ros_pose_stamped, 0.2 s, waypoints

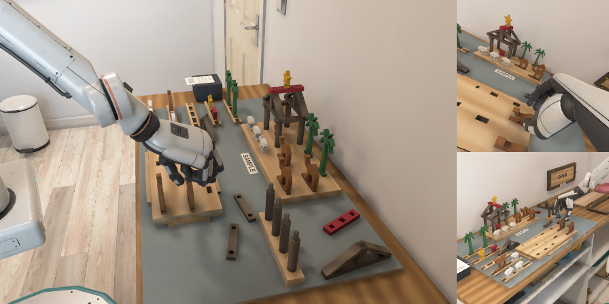R 524 -164 117, 8 18 -98, 94 -34 2, 33, tips 21 40 177, 34 93 178, 9 94 178, -14 57 94, -31 56 85. Base. Camera 280 -807 630, 40 74 -54, 88 -48 -1
pose: {position: {x: 0.5239, y: -0.1640, z: 0.1171}, orientation: {x: -0.813, y: -0.574, z: -0.086, w: 0.050}}
gripper: {position: 0.0327}
thumb: {thumb_x: 0.0212, thumb_y: 0.0396, thumb_z: 0.1766}
index: {index_x: 0.0339, index_y: 0.0934, index_z: 0.1776}
middle: {middle_x: 0.0089, middle_y: 0.0938, middle_z: 0.1780}
ring: {ring_x: -0.0142, ring_y: 0.0569, ring_z: 0.0939}
little: {little_x: -0.0307, little_y: 0.0558, little_z: 0.0845}
base: {forward: 0.0000, left: 0.0000, turn_left: 0.000}

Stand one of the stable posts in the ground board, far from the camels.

pose: {position: {x: 0.5334, y: -0.1852, z: 0.1547}, orientation: {x: -0.798, y: -0.596, z: -0.076, w: 0.047}}
gripper: {position: 0.0345}
thumb: {thumb_x: 0.0213, thumb_y: 0.0386, thumb_z: 0.1765}
index: {index_x: 0.0339, index_y: 0.0943, index_z: 0.1777}
middle: {middle_x: 0.0088, middle_y: 0.0949, middle_z: 0.1780}
ring: {ring_x: -0.0143, ring_y: 0.0569, ring_z: 0.0932}
little: {little_x: -0.0305, little_y: 0.0558, little_z: 0.0845}
